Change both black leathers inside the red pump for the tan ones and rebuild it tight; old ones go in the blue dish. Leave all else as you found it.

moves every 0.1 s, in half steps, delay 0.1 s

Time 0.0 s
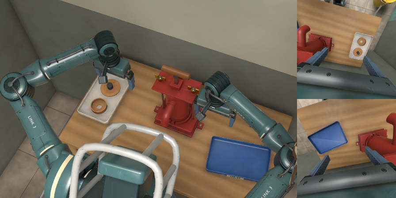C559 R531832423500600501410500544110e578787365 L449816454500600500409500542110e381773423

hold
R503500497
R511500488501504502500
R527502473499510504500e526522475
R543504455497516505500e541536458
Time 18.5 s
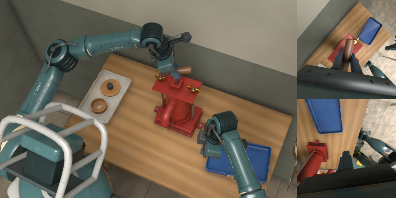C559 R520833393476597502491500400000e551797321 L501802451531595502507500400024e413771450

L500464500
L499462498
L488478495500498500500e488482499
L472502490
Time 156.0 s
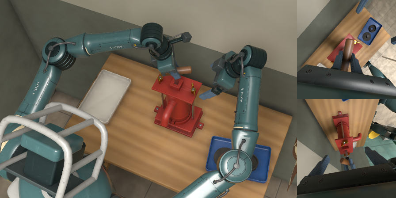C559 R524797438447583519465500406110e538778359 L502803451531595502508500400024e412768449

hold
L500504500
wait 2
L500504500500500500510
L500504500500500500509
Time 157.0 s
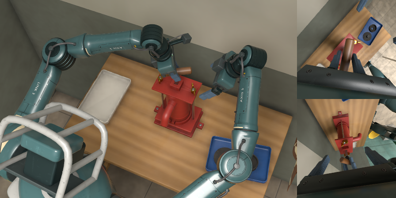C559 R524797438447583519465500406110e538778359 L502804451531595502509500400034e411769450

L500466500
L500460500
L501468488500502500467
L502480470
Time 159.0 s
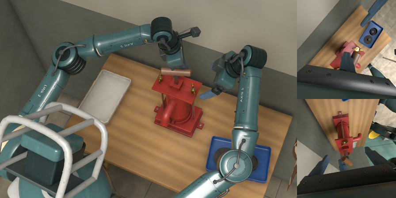C559 R524797438448583519465500406110e538778359 L509803454530595502508500400000e419769446

L454500427e449482524
L422500466
L416500512
L433500553
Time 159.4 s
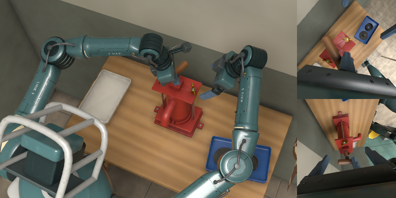C559 R525797438447583519465500406110e538778358 L499803442531595503508500400000e411766449

L470500578
L513502588
L554502567
L583500527
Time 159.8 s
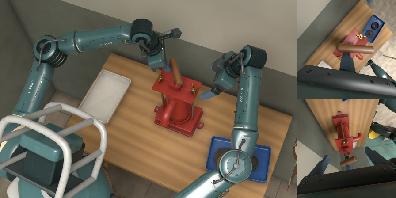C559 R524797438448583519465500406110e538778358 L496803458531595502508499400000e404769453

L584498480
L565500438
L523500418
L479500414
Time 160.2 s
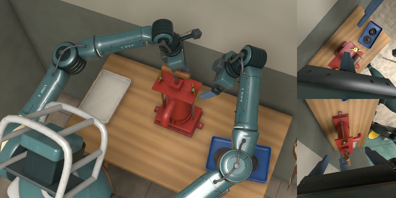C559 R524797438448583519465500406110e538778359 L510803452531595502508500400000e420769445

L440500441
L417500482
L420500528
L444502567
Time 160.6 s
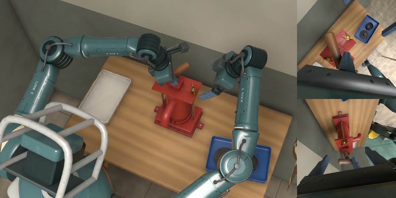C559 R525797438447583519465500406110e538778358 L497803443531595503508500400000e410767450

L486502583
L531502583
L567500551
L586500510
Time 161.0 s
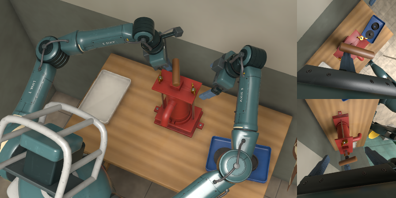C559 R524797438448583519465500406110e538778358 L497803458531595502508499400000e406770453

L578500464
L550500427
L508500415
L462500421
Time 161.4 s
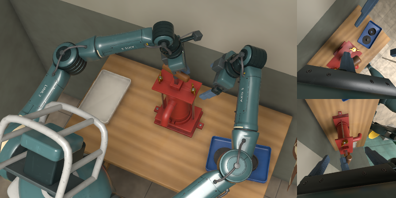C559 R524797438447583519465500406110e538778359 L510803450531595502508500400000e420769445

L429500444e431486531
L413500470
L424502496
L446500521
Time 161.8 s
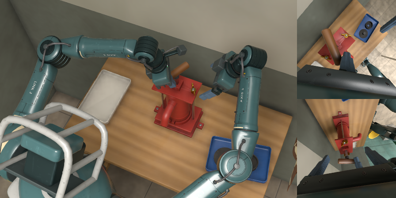C559 R524797438447583519465500406110e538778359 L496804440531595503508500400000e408767451

L468500534
L482500534
L490500532
L494500532
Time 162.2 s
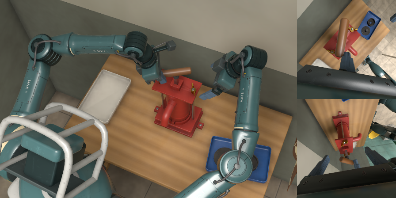C559 R525797438447583519465500406110e538778358 L490804445532595502507499400000e400768454

L498500535
L499500534
L502500530
hold
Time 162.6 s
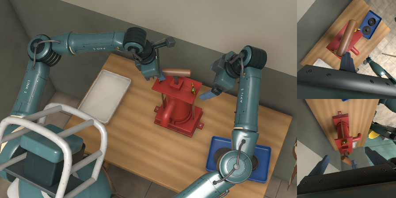C559 R524796437448583519465500406110e538778358 L489804448531595500506498400000e400769454

hold
R504504495 L501500511
R511506486 L499496503
R521510471 L498480501
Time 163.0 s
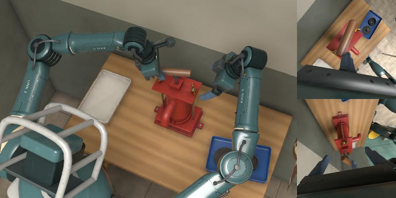C559 R525797437448583519465500406110e538778358 L489804447531595501506499400000e400769454

R528512459 L498464501502496499540
R531514451 L491448505504496498540
R528514454 L480450506504498498540
R523510466 L454470503502500499540
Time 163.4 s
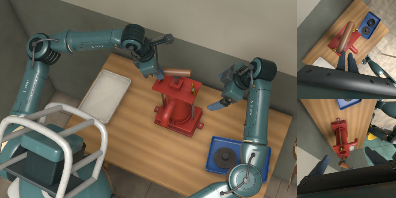C559 R531799428448583519465500406110e543780350 L488797447531595502508500400014e400766453

R513506478 L429490498502500499540
R505502488 L411496496500500500540
L406496496500500500540
L411498496500500500540
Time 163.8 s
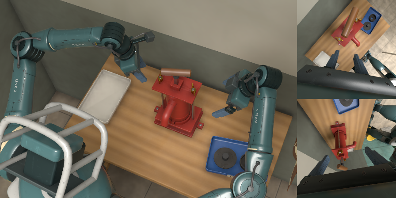C559 R533801424447583519465500406110e545782345 L472794446531595503508500400050e387765455

L419498496498500501540
L443498498499500503540e445502497
L465498498499500503538
L486500498
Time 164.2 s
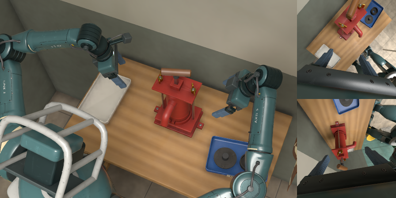C559 R533801424447583519465500406110e545782345 L457794446531595503508500400086e371767456

L496500500500500500500
hold
hold
hold
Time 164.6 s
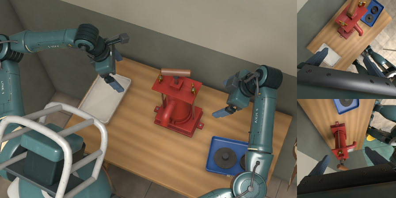C559 R533801424447583519465500406110e545782345 L456794446531595503508500400110e369767455

hold
hold
hold
hold
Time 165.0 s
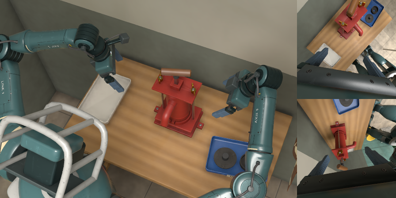C559 R534801424447583519465500406110e545782345 L456794446531595503508500400110e369767456

hold
hold
hold
hold
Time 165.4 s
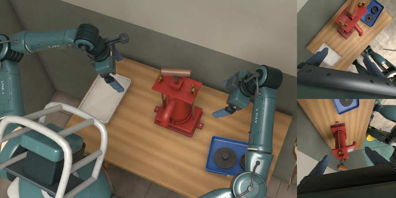C559 R534801424447583519465500406110e545782345 L456794446531595503508500400110e369767455

done
